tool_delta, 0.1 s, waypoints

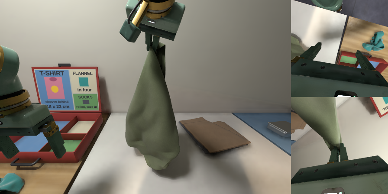R 20 -11 351, 0 57 82, -94 -27 19, 6. L -269 226 175, 0 100 0, -100 0 0, 110. Base. Head 0 24. Camera 488, 0 41 91, 100 0 0

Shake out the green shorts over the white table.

R500500499500501500501 L500500500 B500500500 E500502
